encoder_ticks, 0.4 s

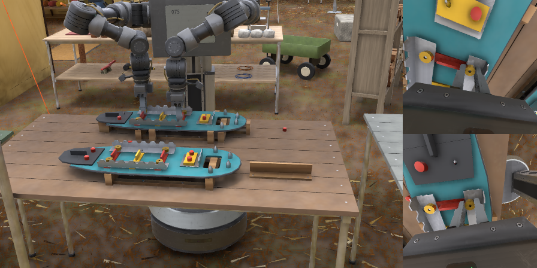R joints 101 26 -121 134 -64 -11 -75, 367 -203 75, 0 0 -100, -100 4 0, 21. L joints 100 -11 -118 84 -61 13 94, 483 -48 73, 0 0 -100, 100 -3 0, 21. Torso joints 729. Base. Camera 2114 62 734, -91 -1 -41, 0 100 -3
3197,2348,666,3577,1321,1928,1194,21,3180,1921,702,3000,1353,2194,3114,21,729,0,0,2048

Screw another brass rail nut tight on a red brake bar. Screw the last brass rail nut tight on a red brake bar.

3201,2345,653,3574,1333,1924,1845,0,3208,1906,651,3012,1412,2217,2489,0,730,0,0,2048
